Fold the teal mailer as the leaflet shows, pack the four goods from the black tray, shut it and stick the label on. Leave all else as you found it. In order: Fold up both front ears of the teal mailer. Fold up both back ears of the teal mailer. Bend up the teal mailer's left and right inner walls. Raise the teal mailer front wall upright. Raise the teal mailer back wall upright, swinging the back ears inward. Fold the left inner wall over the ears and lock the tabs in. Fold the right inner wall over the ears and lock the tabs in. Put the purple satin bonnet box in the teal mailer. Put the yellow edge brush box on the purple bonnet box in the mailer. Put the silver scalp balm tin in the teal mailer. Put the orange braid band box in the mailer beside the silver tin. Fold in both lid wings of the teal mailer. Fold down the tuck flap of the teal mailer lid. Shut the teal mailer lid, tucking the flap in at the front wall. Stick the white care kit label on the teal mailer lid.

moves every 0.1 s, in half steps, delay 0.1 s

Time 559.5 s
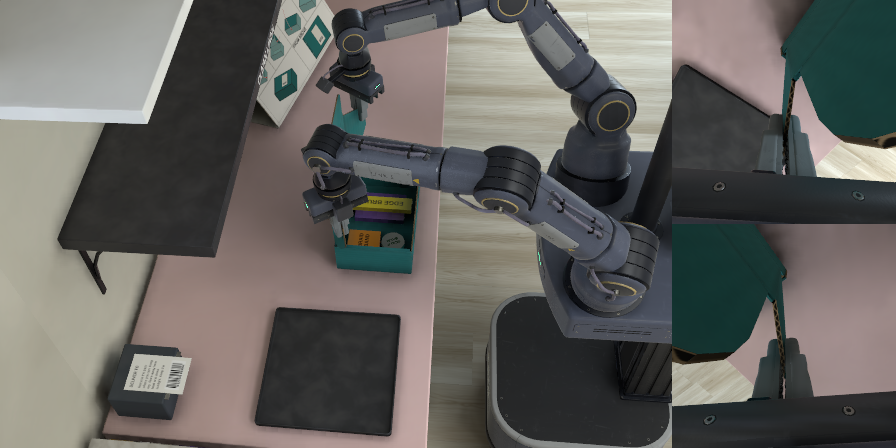C551 R492810566504600500427503568002e567742578 L482810488504600500589497546002e552744460

R519498476503560499500 L527496518498440499500
R518498473502560501500 L526498520499442502500
R518500473503556504500 L526500520498444504500
R518500471503558508500 L526500523499442506500
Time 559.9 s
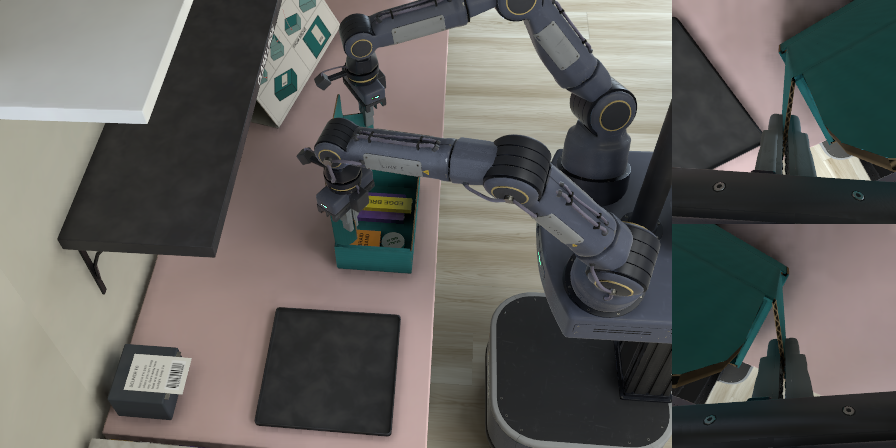C551 R496810562503600500461502592002e570739575 L486810492503600500563498578002e556741462

R516502470502558510500 L525502525502442510500
R518506469501554516500 L526506523505444516500
R521510473501548523500 L528510519507452522500
R526516475501540532500 L532516517509460530500
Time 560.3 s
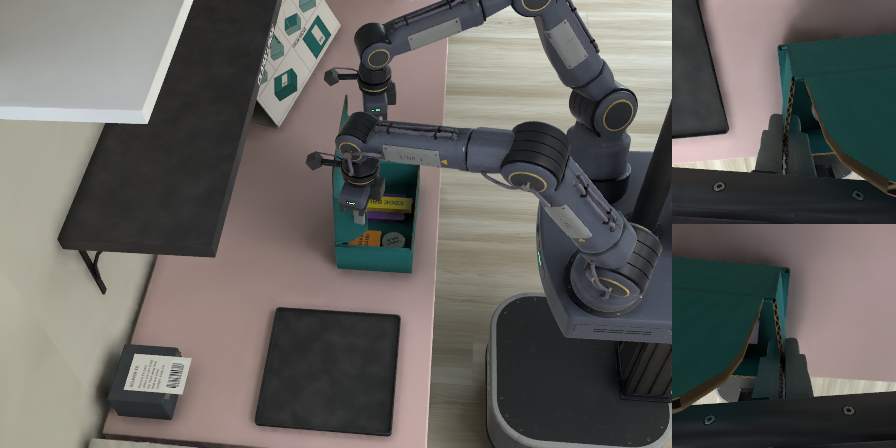C551 R499811556494600501499499600002e576735572 L491811496494600501527501596002e563735463

R528522481500532538500 L535522511510468537500
R530526486502518544500 L534526504510482541500
R531530492505508546500 L532530499509492543500
R529532497506500544500 L528534494506500544500
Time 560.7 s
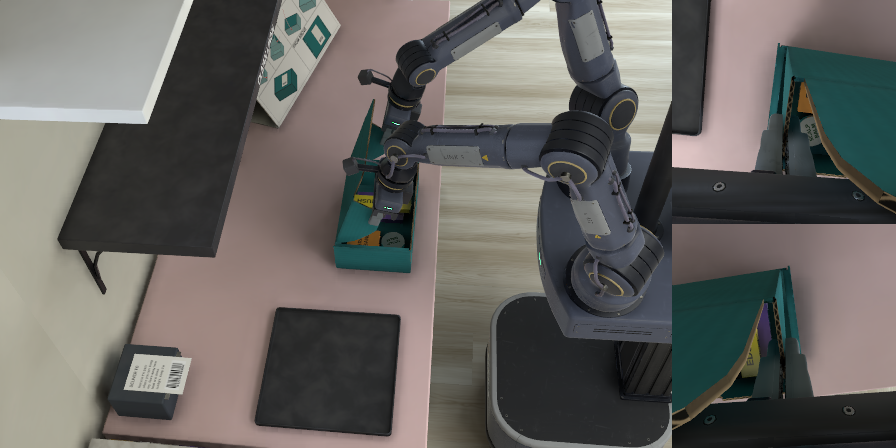C551 R505816552467594505519502598003e590727572 L497816498466594504508498600002e577728460

R523532499509496539500 L523534494504504540500
R516524499508494527500 L516526495501506528500
R511512501505496516500 L511514497501506516500
R504504500
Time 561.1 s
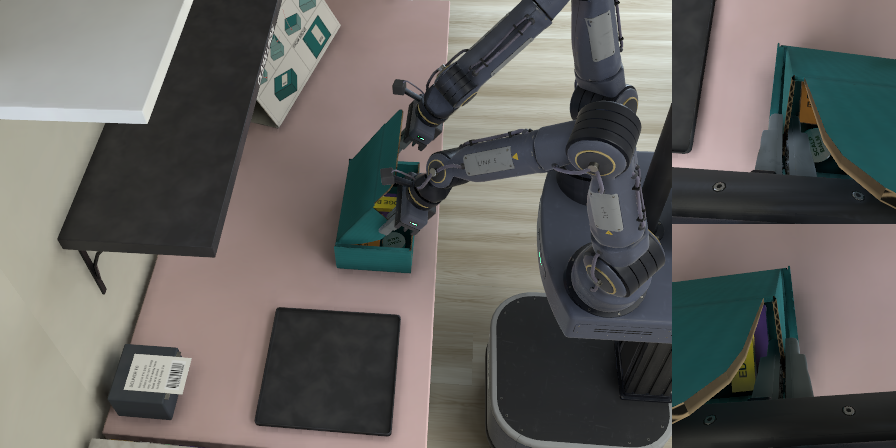C551 R509822552445583508515501599003e599724568 L501822497445583508511498599002e586724461

hold
L503500499500500500500
hold
hold
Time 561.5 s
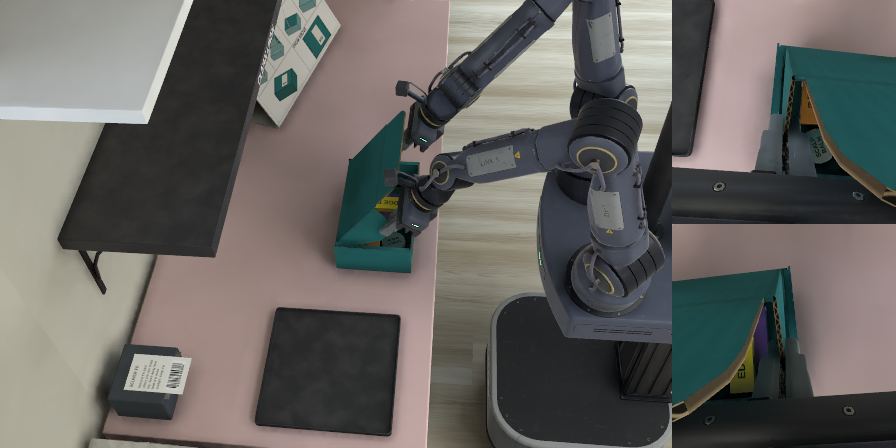C551 R509822552443582508515501599002e600724567 L502822497443582508512499599002e587724462

R503498499500500500520
hold
hold
hold
hold
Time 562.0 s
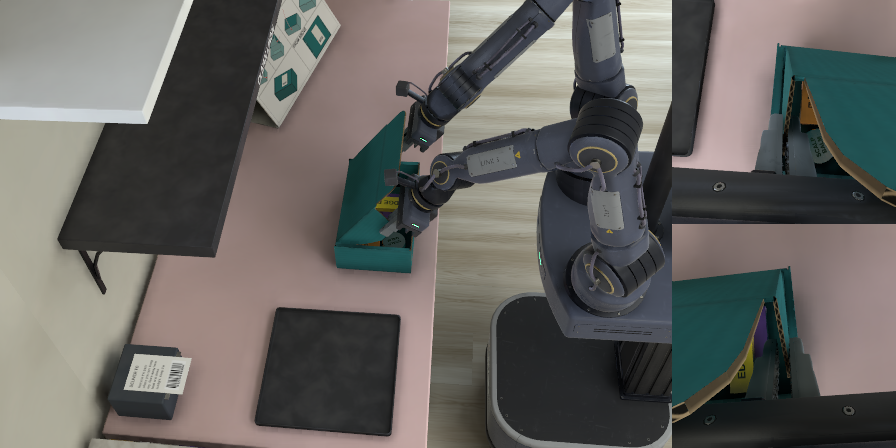C551 R509822552443582508515501599016e600724567 L502822497443582508512499599002e587724462

hold
hold
R510502498
R522506498
R539514494
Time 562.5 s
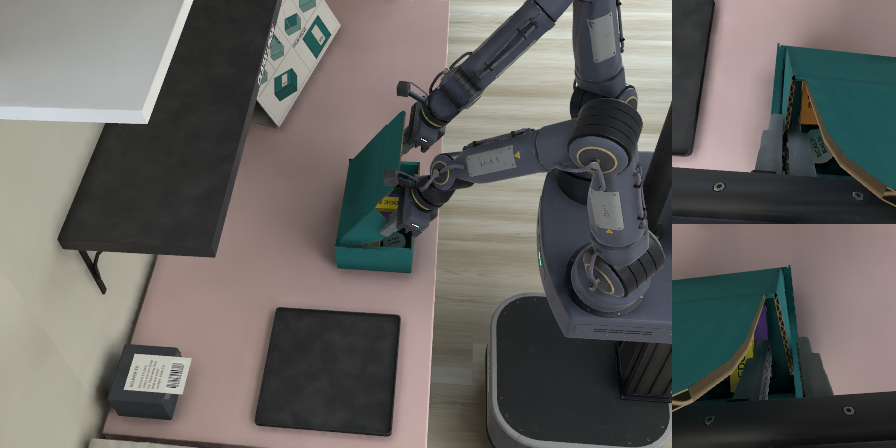C551 R510823552443582508515501599022e600724567 L502822497444582508512499599002e587724462

R550518495500500500504
R538510509498500499500
R521500529493502496500
R509496539481504490500
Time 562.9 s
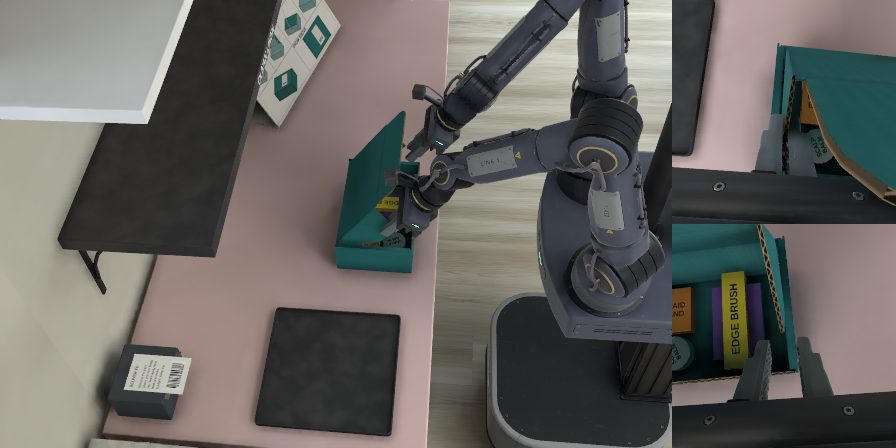C551 R518825553444582507515502599022e604723567 L502822497443582508512499599002e587724462

R507494538468504483500
R507488535459506479500
R507484535456506477500
R504478531454506476500
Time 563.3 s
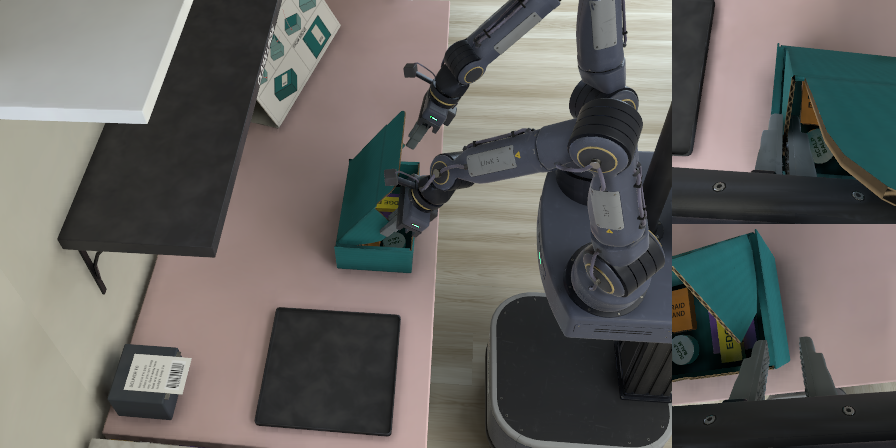C551 R519824561455588489521522595026e606725582 L502822497444582508512499599002e587724462

R502470526449508476500
R500464518448508475500
R500460513448508475500
R498458508449506476500
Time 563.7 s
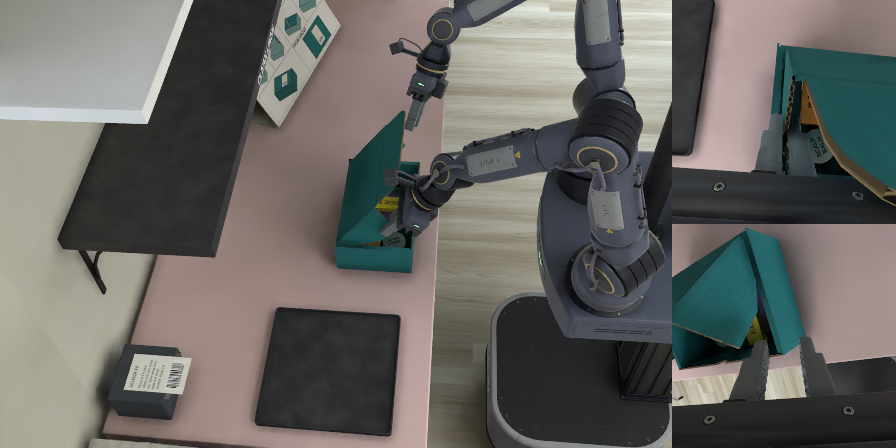C551 R519817566470586460532549581026e605727591 L502822497444582508512499599002e587724462

R495458504449508476500
R495458502449508476500
R496458500450508474500
R496458498450506474500
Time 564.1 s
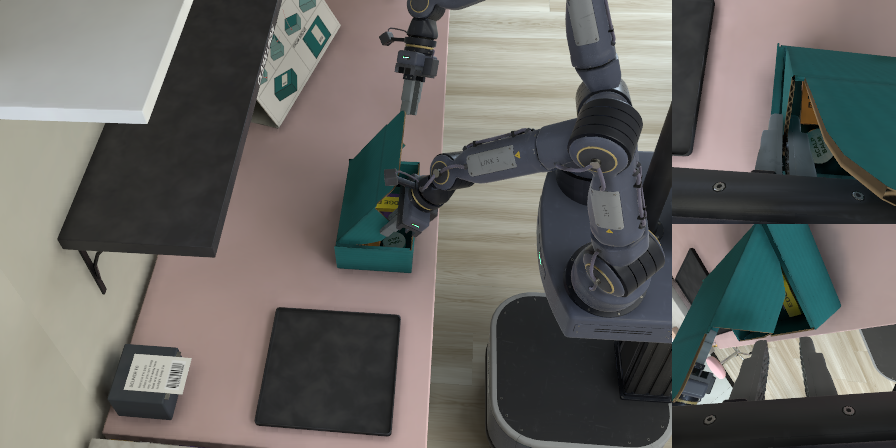C551 R518809567481571432547567557026e599731595 L502822497444582508512499599002e587724462

R497458494450506474500
R495460488449508476500
R493462483448508475500
R491466477449508476500
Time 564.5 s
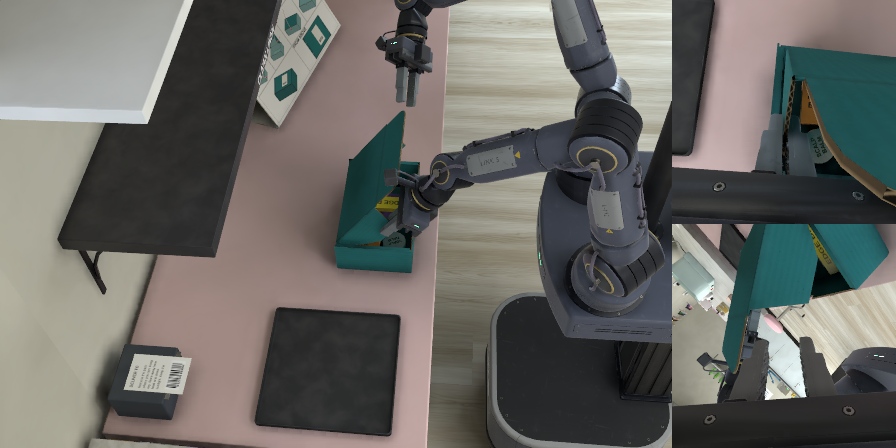C551 R516800566488545412563573528026e591736599 L502822497444582508512499599002e587724462

R492470471450508474500
R493474465450508474500e466524509
R493478462449508476500
R493482458457506480500
